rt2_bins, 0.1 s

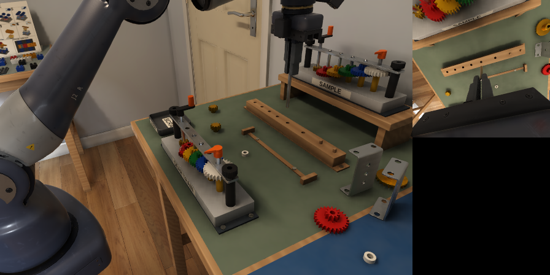R 632 -224 990, 0 0 -100, -40 -92 0, 6. Base. Camera 17 -516 1215, 62 59 -52, 66 -75 -6

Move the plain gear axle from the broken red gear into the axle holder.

0 128 128 128 128 128 128 246 128 128 128
